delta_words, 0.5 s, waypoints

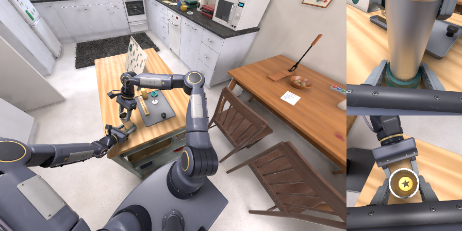R -283 545 392, -31 86 -40, -79 0 61, 51. L -285 651 389, 39 41 83, 90 1 -43, 65. Base. Camera 679, 0 81 59, 100 0 0

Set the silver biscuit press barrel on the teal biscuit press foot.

R right 2 down 2 near 1 cw 53 tipright 1 close 10 L right 0 tipaway 0 close 10 B500500500
